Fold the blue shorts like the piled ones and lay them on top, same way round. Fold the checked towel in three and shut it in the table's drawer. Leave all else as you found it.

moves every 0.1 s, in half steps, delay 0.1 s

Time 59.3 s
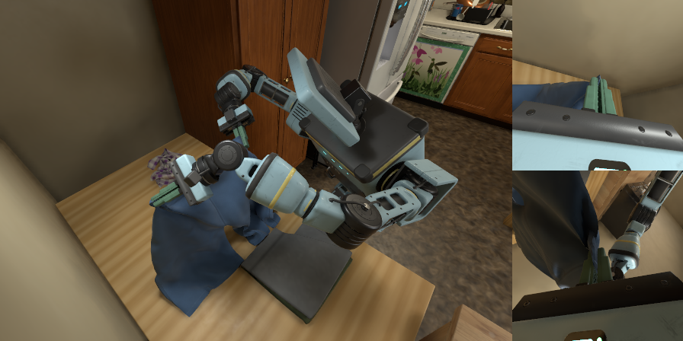C544 R488624411529536411586450508003e491622533 L435621352414544475453447570003e550621339

R455562542515504497500 L453566541501504503500
R455562542515504497500 L454566544501506503500
R455562542515504497500 L455562542500506504500
R453564541515504497500 L453562541501504503500
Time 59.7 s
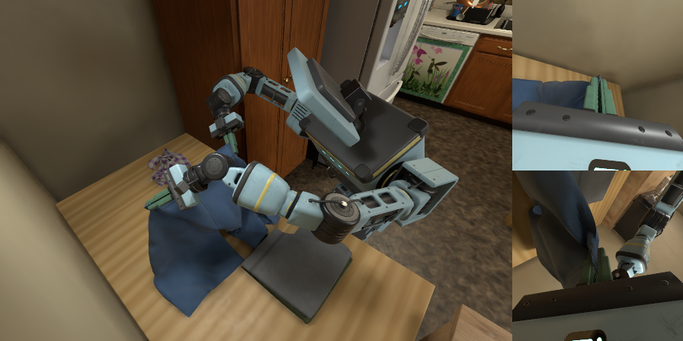C544 R478638420528545415585447499003e492626537 L424635362412543478456446571003e543629347

R453562541515504497500 L453564543501504503500
R453560541516504495500e499518506 L455562542501504503500
R464548533514502496500e498516504 L464550533501504503500
R474534523510502498500e499508502 L474534524
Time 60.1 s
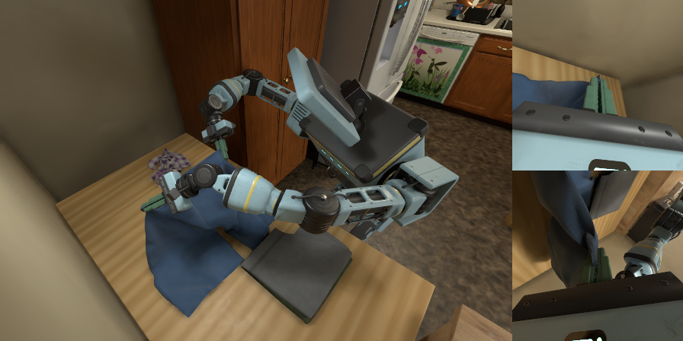C544 R468652429527554420583445491003e492630539 L414649371411541482459444573003e536637360

R487516511 L487518511
hold
R500500500
hold
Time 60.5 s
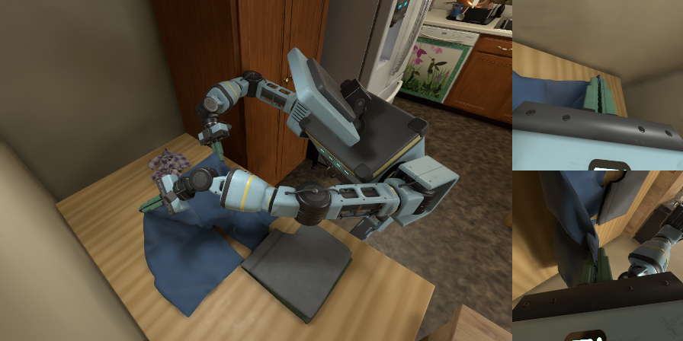C544 R464656432527557422583445488003e492631540 L410654374410541483461444573003e534639367

R500500500
hold
hold
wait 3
R500500500502494501500
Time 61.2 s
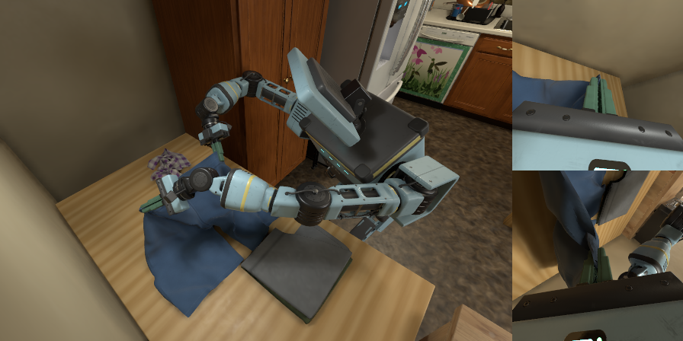C544 R464656432526557422583445488003e492631540 L410654374410541483460444573003e534639367

R500500500503486504500
R500502500503480504500
R500502500503476504500
R500502500504472505500
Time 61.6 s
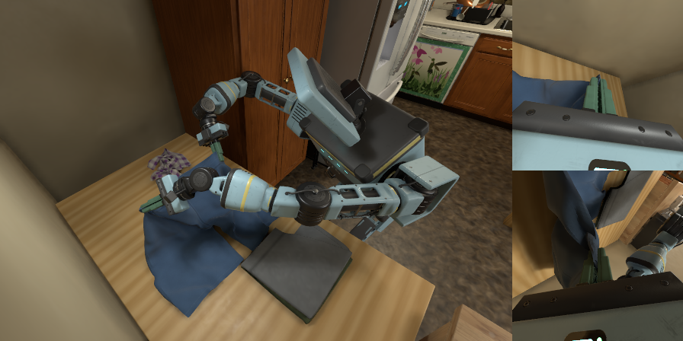C544 R464657432532558426584447495003e490631537 L410654374410541482460444573003e534639367

R500502500503470506500
R500504500503472506500
R499504502503472504500
R499502502503472504500
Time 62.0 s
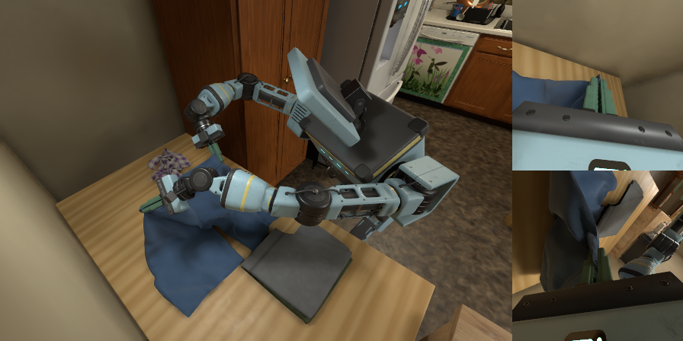C544 R464657433545562435586450512003e486630529 L410654374410541482460444573003e534639367

R497502501503472506500
R497502501503472506500
R499502502504472505500
R499502502503476504500
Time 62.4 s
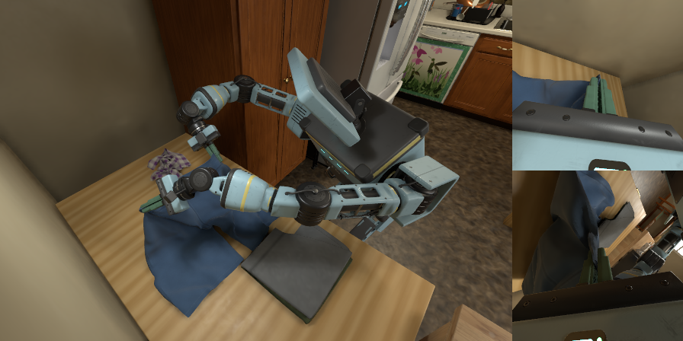C544 R463658433555565448583453529003e483629520 L410654374410541483460444573003e534639367

R499502502501484503500e492506477
R500502500501492503500
hold
R500498500
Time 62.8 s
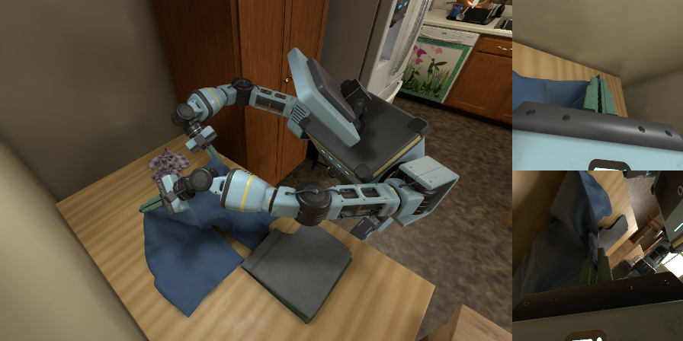C544 R463658433559567456580454539003e481629515 L410654374410541483460444573003e534639367

hold
hold
hold
R502500501 L502500501 B501499500
R506500501 L504500500 B502499500
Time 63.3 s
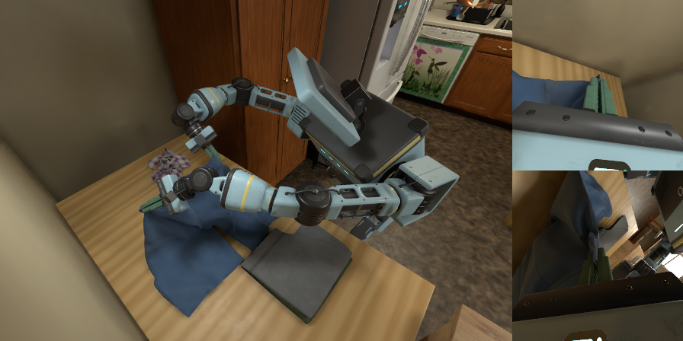C544 R463658433559568456580455538003e481629515 L410654374410541483460444573003e534639367

R509500500 L506500501 B504498500
R512500499 L512498499 B506497500
R516500499 L516498499 B507496500
R518500500 L518500500 B508496500
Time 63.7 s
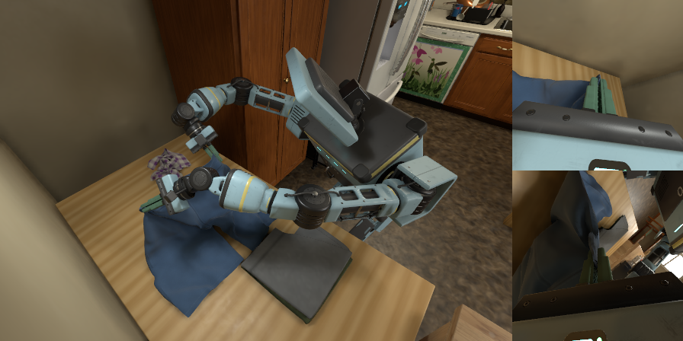C544 R463658433559568456580455538003e480629516 L410654374410541482460444573003e533639363

R522500501 L521498500 B510495500
R525500500 L524498497 B511495501
R525500500 L525500500 B512494501
R528498499 L527500501 B513493500
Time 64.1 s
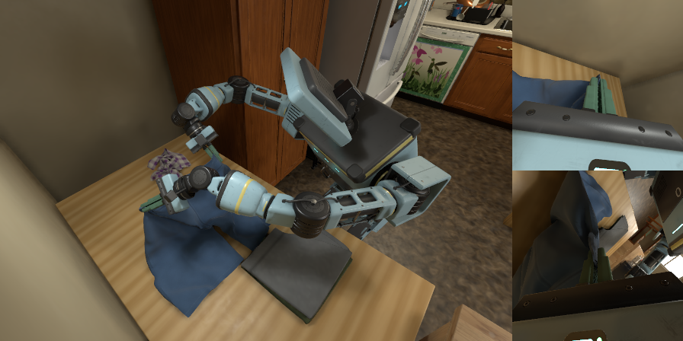C544 R463658433559568456580455538003e476628519 L410653374410541482460444573003e531638355

R531498501 L530500500 B514493500
R530500502 L530500500 B514493500
R531500501 L530500498 B514493500
R532500499 L531500501 B514493500
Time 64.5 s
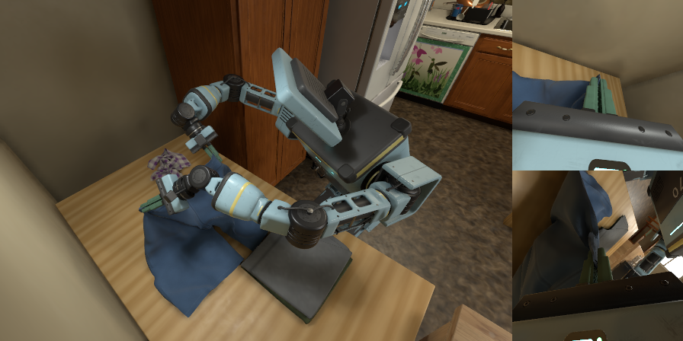C544 R463658433559568456580455538003e471628523 L410654374410541482460444573003e527638348

R531500501 L531500501 B514493501
R530500500 L530500500 B514493501
R530498500 L530500500 B513493500
R527498501e503506511 L527500501 B512494500
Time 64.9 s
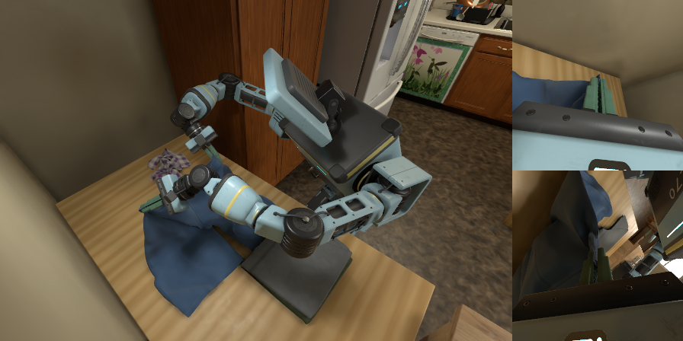C544 R463658433559568456580455539003e465627526 L410654374410541482460444573003e524637342

R526498502498500499500 L525498500 B512494500
R525500500 L523498499 B511495500
R521500500 L519498499 B509495500
R518500500 L518500500 B508496500
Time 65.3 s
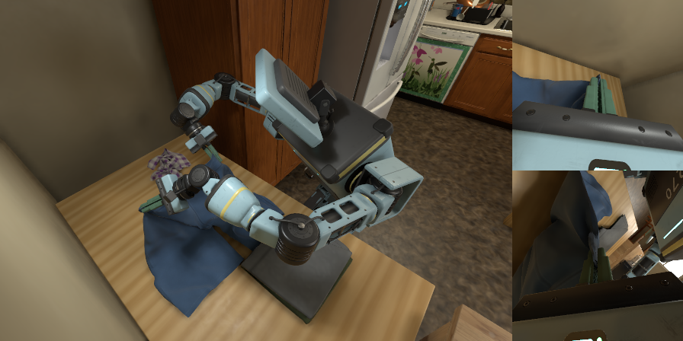C544 R463658433559567456580455539003e460628528 L410654374410541482460444573003e521637337

R515498501 L515498501499502502500 B506497500
R512498499 L509500500 B505498500
L507500499 B503498501
R503500499 L504500500
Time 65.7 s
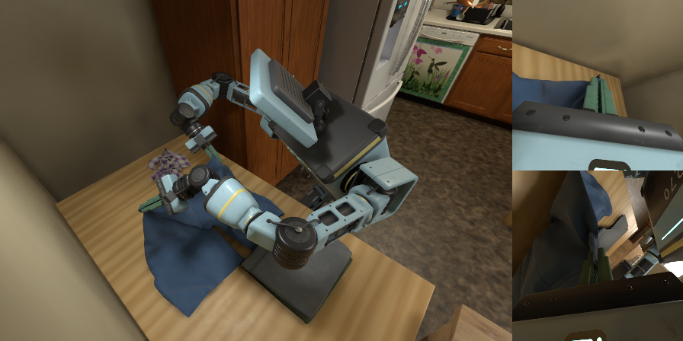C544 R463658433559567456580454539003e458628529 L410654374410540483461444573003e519637335

R504500500 L504498502
R507500499 L504498500 B501499499
R506498497 L505500496 B502498499
R505500496 L505502496 B502496500
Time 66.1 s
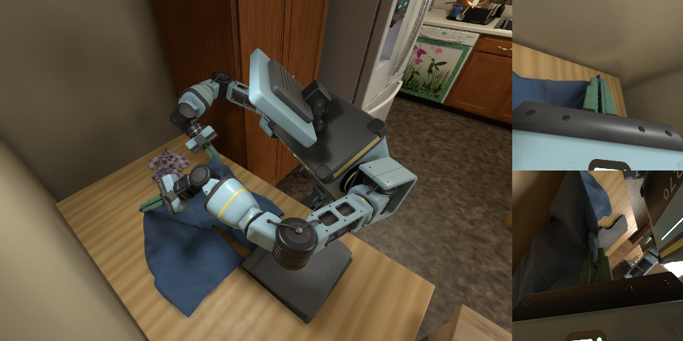C544 R464658433559567456580455539003e457628530 L411653374410540483461444573003e519637335

R507500495 L507500495 B502495500
R510500494 L511498492 B503494500
R514500491 L512498490 B504494500
R513500489 L513500489 B504493500
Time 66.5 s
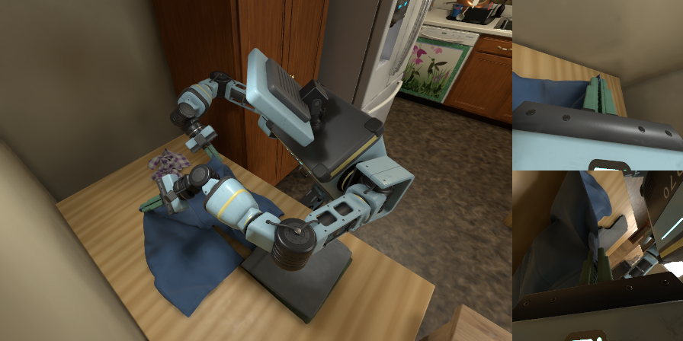C544 R463658433559567456580455539003e455627530 L410654374410540483461444573003e518637334

R514500487 L514500487 B504491500
R517500489 L517498489 B505490500
R519500490 L517500489 B505489500
R519500485 L517500484 B506489500
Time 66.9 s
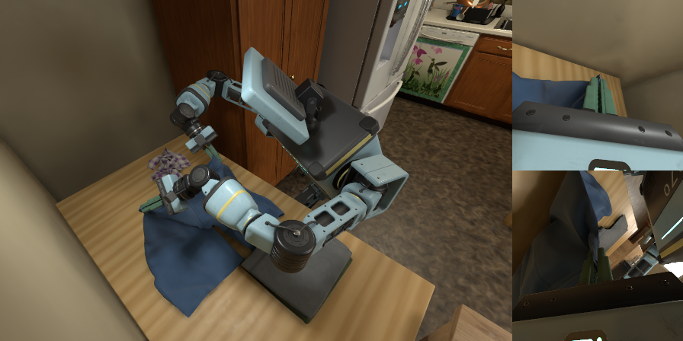C544 R463658433559567456580454539003e451626532 L410653374410540483461444573003e518637333

R522498484 L520500483 B506488500
R521498482 L523500483 B506488500
R523500483 L523500483 B506487500
R525500482e495500488 L524500481 B507486500
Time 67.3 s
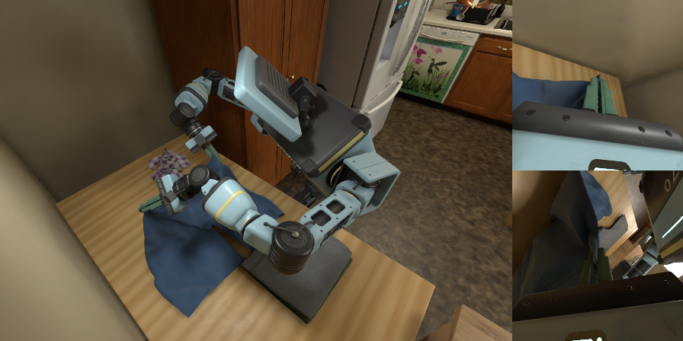C544 R463658433559567456580454538003e446625533 L410654374410540483461444573003e517637332

R525500482e494500486 L524500481 B507486500
R524500481e496496486 L524500481 B507486500
R526498480e496496486 L526500480 B508485500
R526498480e496496486 L526498480 B508485500
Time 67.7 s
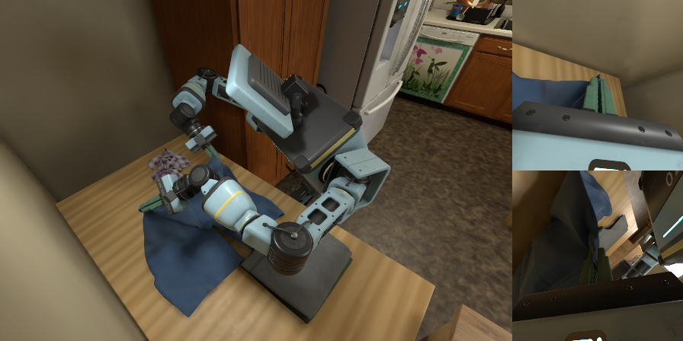C544 R463658433559567456580454538003e440624534 L410654374410540483461444573003e516638332

R525500482e496494482 L524498481 B507485500
R526500480e498490483 L525500479 B507485500
R526498480 L526498480 B507485500
R526498480 L526500480 B508486500
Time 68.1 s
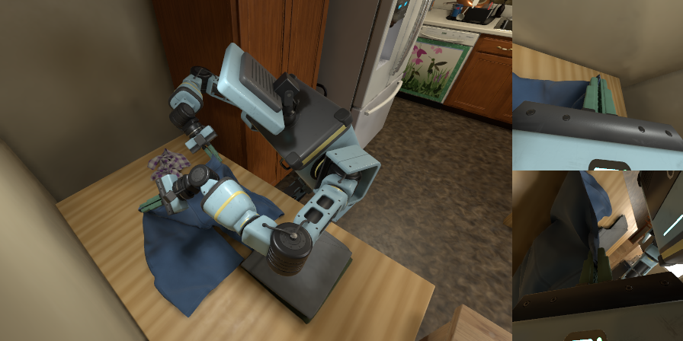C544 R463658433559567456580454539003e433622535 L410654374410540483461444573003e516638332

R525500482 L524500481 B508486500
R524500481 L524500481 B507486500
R524500481 L523500483 B506486499
R525500484 L523498483 B506487499
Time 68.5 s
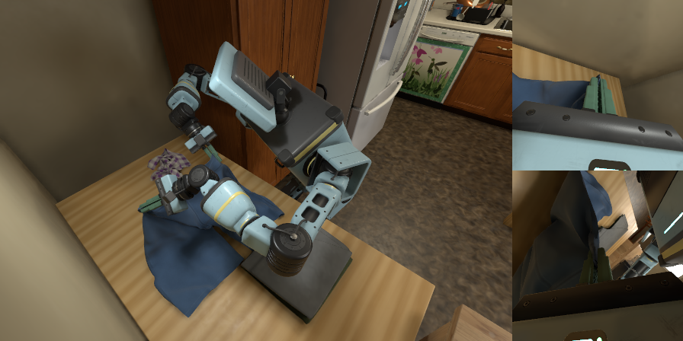C544 R463658433559567456580454538003e427620535 L410654374410541483461444573003e516638332

R522500484 L523500483 B506487500
R520500483 L520500483 B506488500
R519498485 L519500485 B506489500
R518498487 L518500487 B505490500
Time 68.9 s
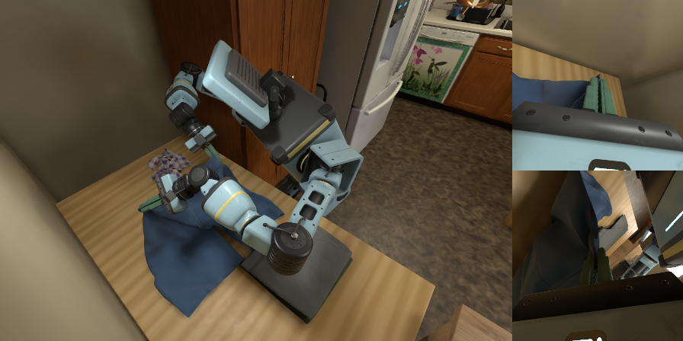C544 R463658434559568456580454538003e422618534 L410654374410541483461444573003e516639333

R516500486 L516500486 B505491500
R515500490 L514500487 B504492500
R514500491 L513500489 B504492500
R514500491 L511500492 B503493500
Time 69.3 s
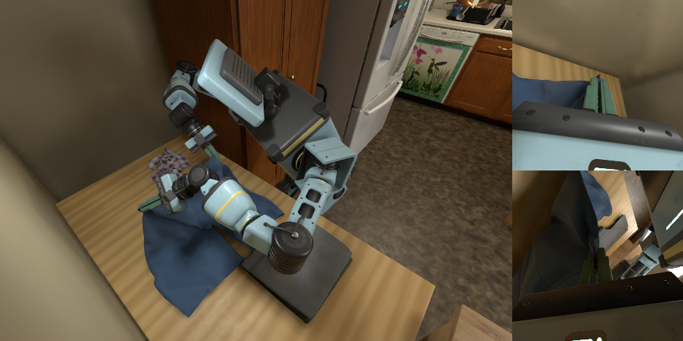C544 R463658434559568456580454538003e418616534 L410654374410541483461444573003e516639333

R510500494 L508500493 B503494500
R507498495 L508500493e512494495 B502496500
R506498494e496506495 L507500495 B502497500
Re496508495
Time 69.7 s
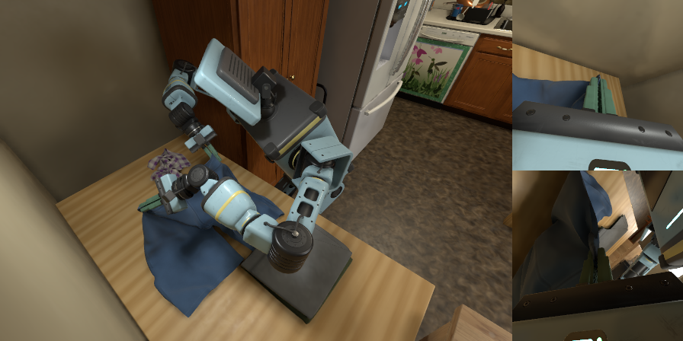C544 R462658434559568456580454538003e416615534 L409654375410541483461444573003e517639334

L501500498 B501499500
hold
R502500501
hold
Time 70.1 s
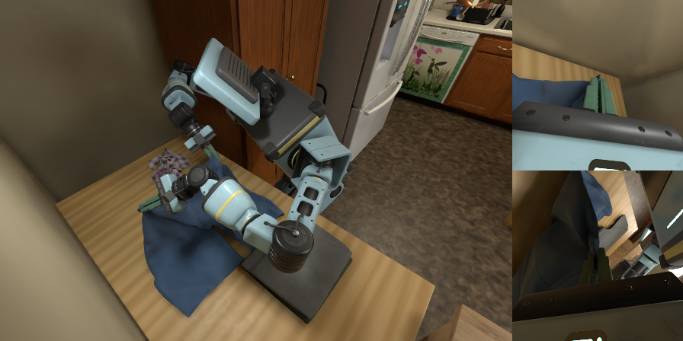C544 R462658434559568456580454538003e415616534 L409654374410541483461444573003e517639334

hold
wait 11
R499502502 L499502502
R491512509502502501500 L491512509501500498500
R482524517504506502500 L480526517503502495500
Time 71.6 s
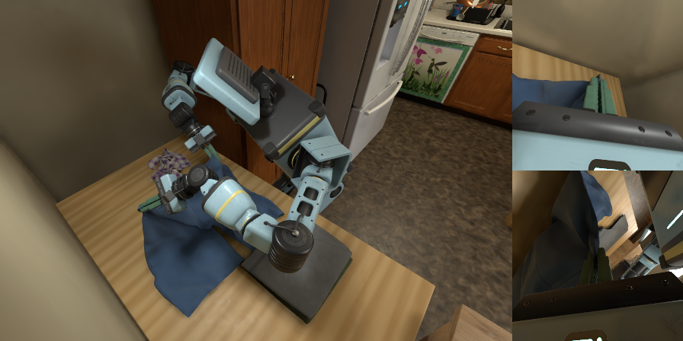C544 R462659434559568456581454538003e415616534 L409654375410541483461444573003e517639334

R471536525508510502500 L470538527505502491500
R464546533510514503500 L462548537507502488500
R461550536509514505500 L460554538507502488500
R461550536509514505500 L460554538507504488500
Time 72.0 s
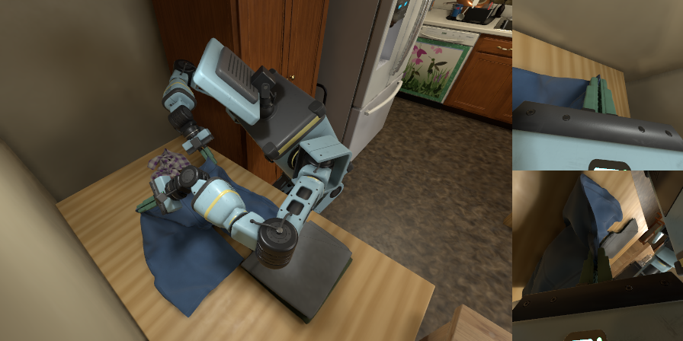C544 R455667440554571455584454528003e416617539 L402663381414548486457444571003e509641337

R463548535511514506500 L460554538507504488500
R463548535511514506500e505512530 L460552538507502488500
R462548534510514503500 L460552538507502488500
R462550534510514503500 L460552538507504488500
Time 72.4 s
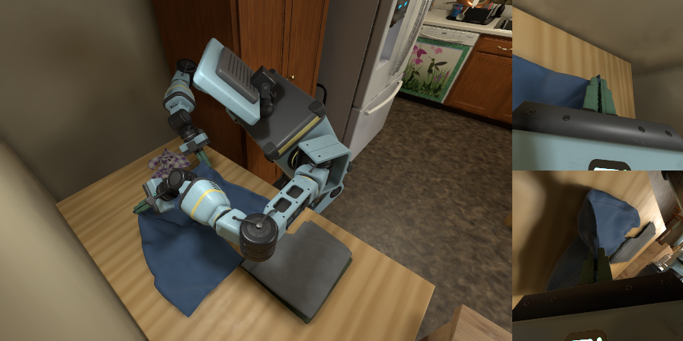C544 R447678448547576455588455516003e417620547 L393675389418557491453445569003e498645344

R463548532511514506500 L460552538507504486500e457508538
R464548533511514508500e509488516 L461552536506502485500
R463548535511514508500e513476509 L460550538504502484500
R462548534510516507500e513474505 L460552538504502484500
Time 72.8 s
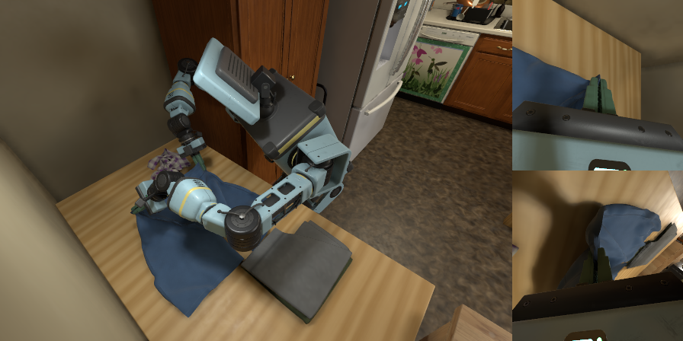C544 R439689455539581456591458503003e418621552 L384687397425566495449447568003e488647353

R462546534510516507500e512472499 L461552536504502484500
R463546532511516508500e510470494 L461552536504502484500
R464548533511514508500e507474486 L461552536505500482500
R464546533510514507500e508472481 L461550536506500485500
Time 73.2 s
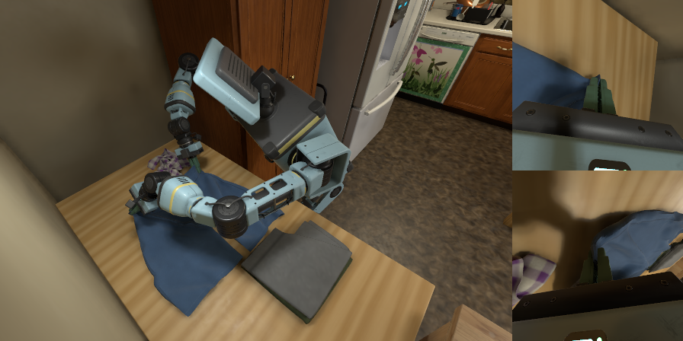C544 R430700462529586459592464489003e420615552 L375698405434575499443452567003e478651365

R470536527508512506500e505476482 L468538531504502488500
R479524518506510506500e503484486 L478528520503502490500
R491512509e502490488 L490514511
R496504503502502501500e501496494
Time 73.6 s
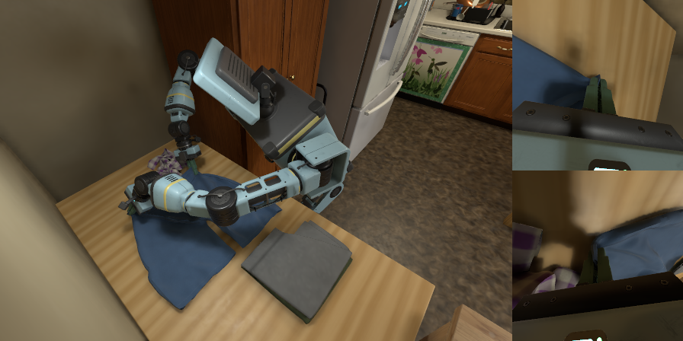C544 R425707467522589461593468480003e421611549 L369706410441581501440455566003e471655378

hold
hold
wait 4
R500500500500500500535 L498502499500500500536
hold
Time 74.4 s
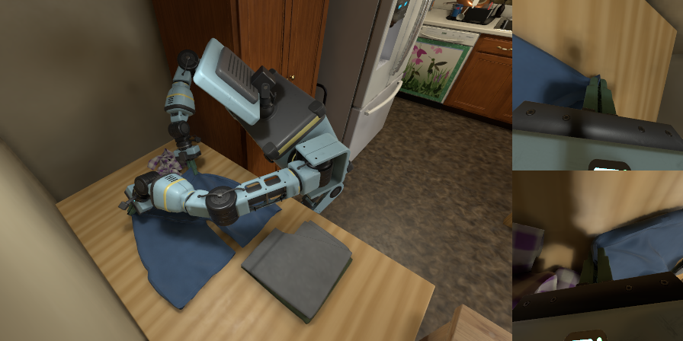C544 R424707467522589461593468480003e421610548 L369706411441581501440455566003e471655379

hold
hold
hold
hold
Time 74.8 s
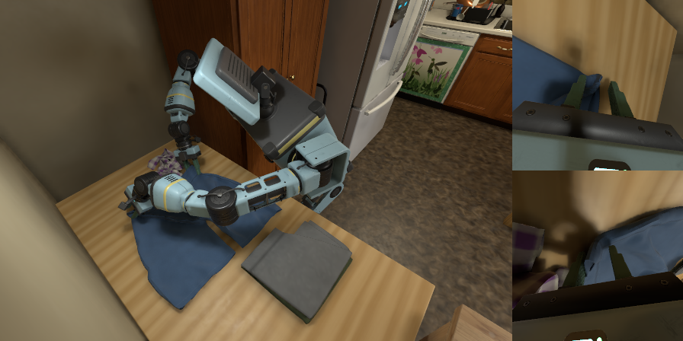C544 R424707467522589461593468480038e421610548 L368706411441581501440455566039e471656379

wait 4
R496480507500500500522 L501478503500500500522
R490460515 L504454505
R483446520502498501500 L506436506501498498500
R480440521503496504500 L508432506504494497500
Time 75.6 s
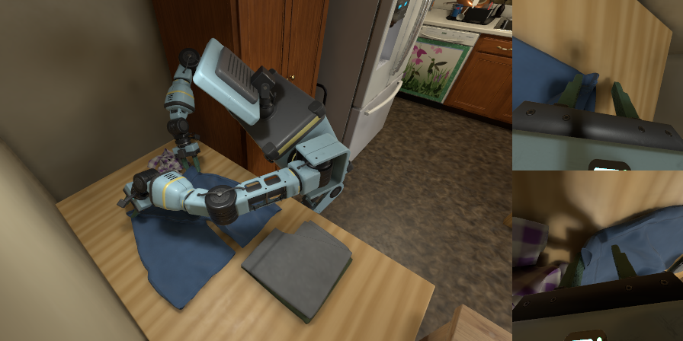C544 R423702469522589461593468479054e423609552 L369701411441581501440455566057e471653378

R479442518503488508500 L511436506507486495500
R480448517504482514500 L514444503511478492500
R479452514506480514500 L518450500513474489500
R478454511505478516500 L520452497513472489500
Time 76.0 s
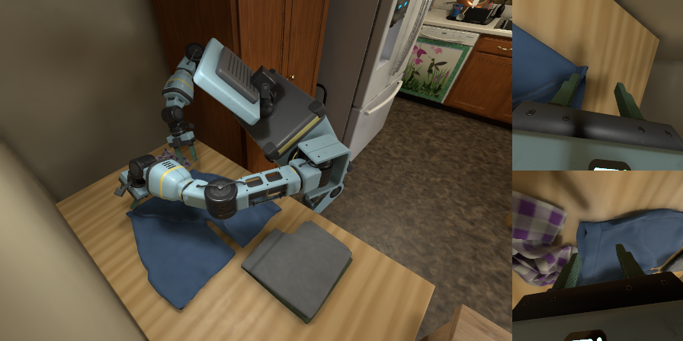C544 R419690473520592465596474487060e428606558 L371688412444583500432454557061e471645378

R477458508505478516500 L522454493514472491500
R476460508505478516500 L525456491514472491500
R477462506506478514500 L530460486514472491500
R476464503506480514500 L533464486513474489500
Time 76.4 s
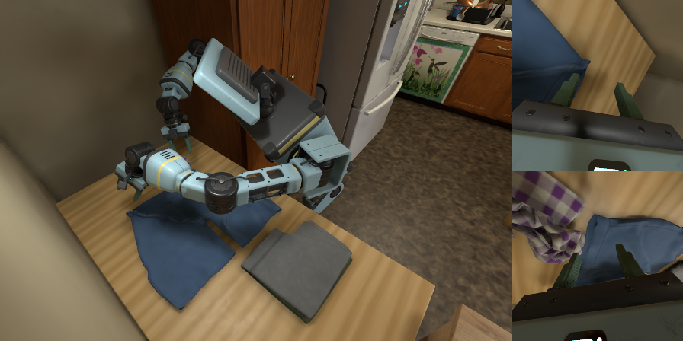C544 R414680475513595471599487502060e431603559 L376677411450587497419454536061e471639378

R477470501505480516500 L536468483513474489500
R477476497505478516500 L538474479514474491500
R477480492505478516500 L541480479514474491500
R478486491505480516500 L542486477512474490500
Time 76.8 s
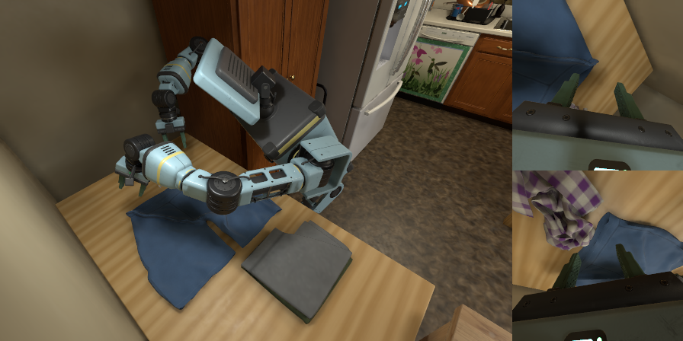C544 R409673475506597476598498518060e433600557 L384670407457590497410458513061e474635373

R482492491503484511500 L534492482509478491500
R486496493503488508500 L525496486508484493500
L513500493
hold
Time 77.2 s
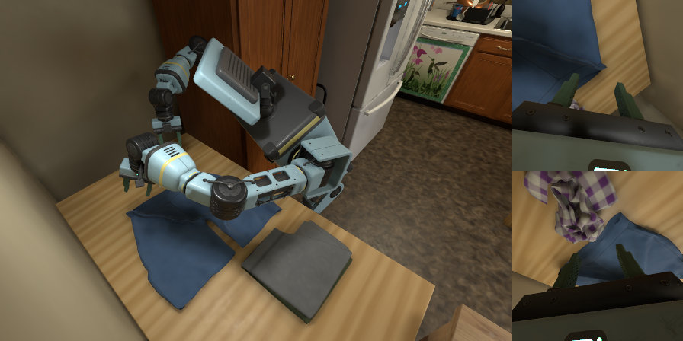C544 R405671473500598479595506530060e432598554 L392668403462593497408462495061e477634368

R500500500500500500500
L500500500
B500500501
B501500509
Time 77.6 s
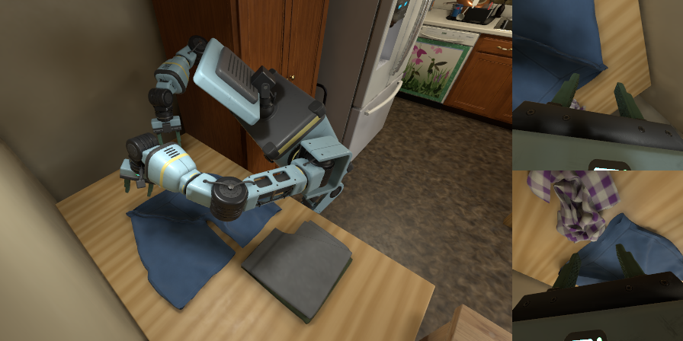C544 R404671473500598479595507531060e432598554 L392668403463593498407463494061e478634368

B503501524
B506501541
B508501554
B509501563
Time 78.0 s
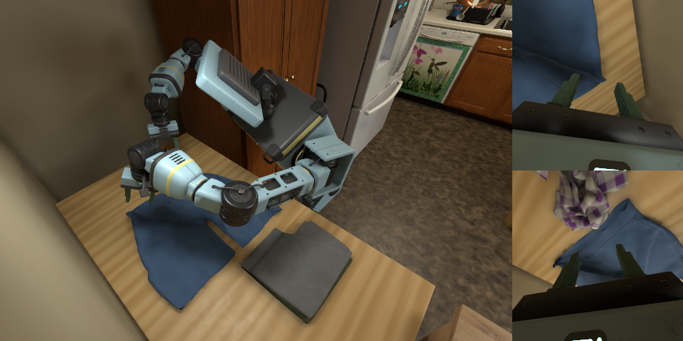C544 R404671460501598479592507539060e426598546 L398668389463593494408463486061e484634363

B509502566
B508502564
B507501556
R502500501 B506501545
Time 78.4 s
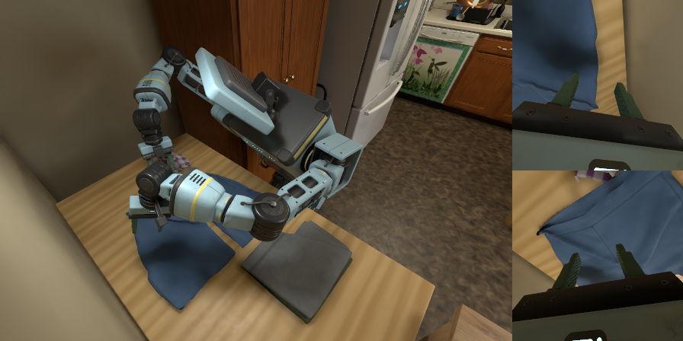C544 R407671432506598480582507557060e412598520 L414668361465593487413463468061e504634352

B505501530
B502500513
hold
hold
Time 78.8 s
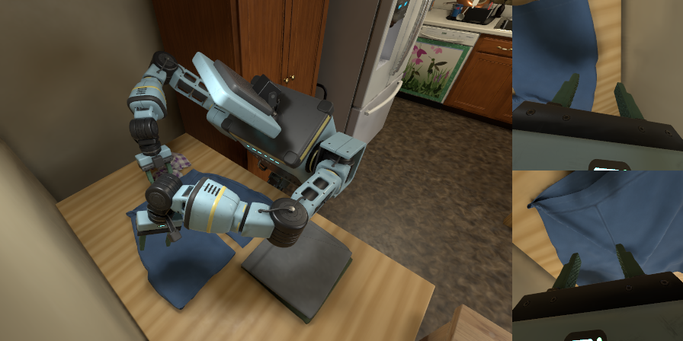C544 R409671421507598481578507563060e406598506 L422668351466593485415463462061e515634348

hold
hold
R483504493504498502506 L506508489502494496505
R465508488504494505500e486516479 L510514481506488492500
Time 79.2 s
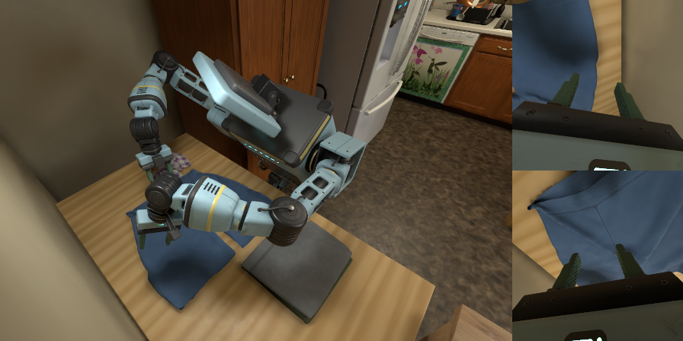C544 R409671422507598481578507563060e406598507 L422668352466593485415463461061e514634349

R449514482506492506500e477528470 L515524472509482487500
R435518477510490507500e475534462 L519530465511478483500
R432518475511490508500e475540457 L521530464513476484500
R432518475509490509500e476542460 L522530462513474484500
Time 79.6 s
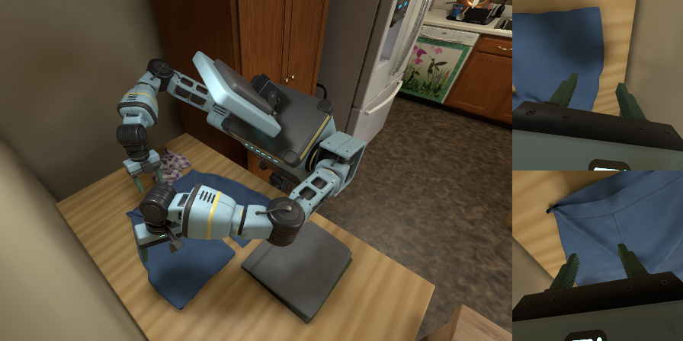C544 R397674417503599487573506568066e402603500 L426674345478597488419475447066e513636349

R432518475509490509500e479540457 L522530462511474483500
R433518476509490509500e485536456 L520528466510476485500
R445514480508492506500e491528461 L515524472509480487500
R462510487506494506500e493522474 L511516479507486490500
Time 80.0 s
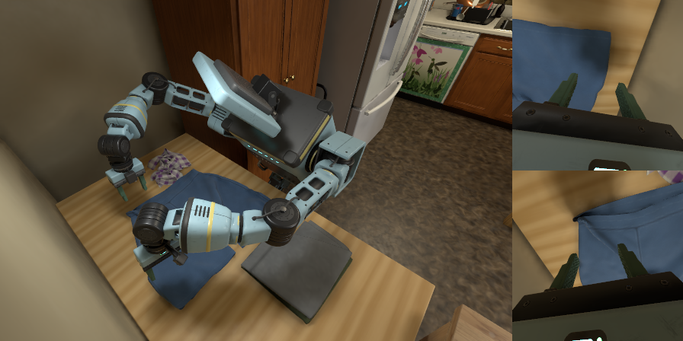C544 R382678412498600494567505574066e398612491 L431680337491599494429489431066e511638351

R480504494 L506506489
R494502499 L504502497
hold
hold
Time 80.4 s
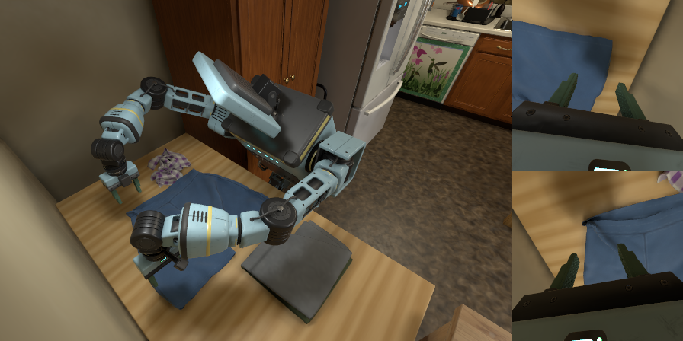C544 R378679410497600496566505575066e397615487 L432681335494600496431493428066e509639352

R496500498500492500480 L500500496500500500489
R494500499500482500500 L499500493501498498500
R491502500502474501500 L500502491
R487502500502468501500 L501504489
